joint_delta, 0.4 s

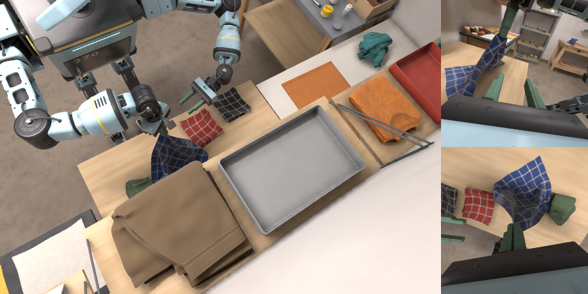R joints 118 8 -87 91 83 -84 49, 501 58 989, 19 13 -97, 56 -83 0, 2. L joints 56 72 -54 113 -26 41 83, 421 198 932, 16 -97 -20, -99 -16 0, 44. Torso joints 421. Base. Camera 918 -84 1988, -25 27 -93, 53 84 10

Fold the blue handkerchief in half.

R558532562553556439537498 L499499499499500500499500 B500500500
